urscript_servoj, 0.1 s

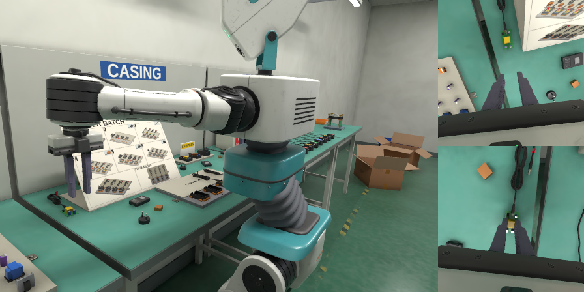R joints 105 76 -123 86 -85 72 15, 427 -520 823, 0 0 -100, -12 -99 0, 17. L joints 107 74 -110 105 -87 85 -154, 420 400 900, 0 0 -100, -8 -100 0, 30. Torso joints 333. Base. Camera -324 782 1227, 56 -80 -23, -81 -58 5
servoj([1.8373, 1.3280, -2.1466, 1.4927, -1.4802, 1.2598, 0.2570]) # right
rq_move(220) # right
servoj([1.8627, 1.2910, -1.9116, 1.8376, -1.5136, 1.4899, -2.6873]) # left
rq_move(195) # left
set_torso([0.333])
set_base([0.000, 0.000, 0.0000])

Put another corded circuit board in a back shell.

rq_move(231) # right
